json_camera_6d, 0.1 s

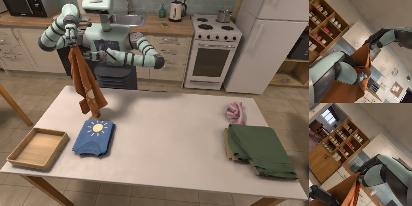R -367 -264 729, 10 99 12, 17 10 -98, 0, tips 12 41 102, 18 49 106, 2 47 104. L -391 -243 802, -94 5 -34, -33 -43 84, 0, tips 13 -36 103, 17 -46 105, 4 -45 104. Base. Camera 1610, 2 -72 -70
{"right": {"position": [-0.367, -0.264, 0.729], "rotation": [0.979, -0.122, 0.161, 0.174, 0.101, -0.980], "gripper": 0.000, "thumb": [0.012, 0.041, 0.102], "index": [0.018, 0.049, 0.106], "middle": [0.002, 0.047, 0.104]}, "left": {"position": [-0.391, -0.243, 0.802], "rotation": [0.098, -0.903, -0.419, -0.326, -0.427, 0.843], "gripper": 0.000, "thumb": [0.013, -0.036, 0.103], "index": [0.017, -0.046, 0.105], "middle": [0.004, -0.045, 0.104]}, "base": [0.000, 0.000, 0.000]}

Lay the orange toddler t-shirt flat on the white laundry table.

{"right": {"position": [-0.367, -0.264, 0.729], "rotation": [0.979, -0.122, 0.161, 0.174, 0.101, -0.980], "gripper": 0.000, "thumb": [0.017, 0.063, 0.089], "index": [0.016, 0.027, 0.096], "middle": [0.004, 0.040, 0.100]}, "left": {"position": [-0.390, -0.244, 0.802], "rotation": [0.098, -0.903, -0.419, -0.326, -0.427, 0.843], "gripper": 0.000, "thumb": [0.017, -0.065, 0.086], "index": [0.016, -0.023, 0.093], "middle": [0.004, -0.038, 0.100]}, "base": [0.000, 0.000, 0.000]}
